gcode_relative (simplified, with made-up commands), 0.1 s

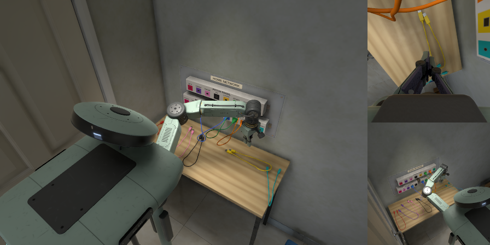R 744 -191 183, 13 5 -99, 93 -36 10, 0. Base. Camera -167 -499 1123, 59 48 -65, 59 -81 -6

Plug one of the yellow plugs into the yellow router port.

G91 G1 X0.6 Y4.0 Z-23.6 A2.9 B0.9 C3.7 S0.0
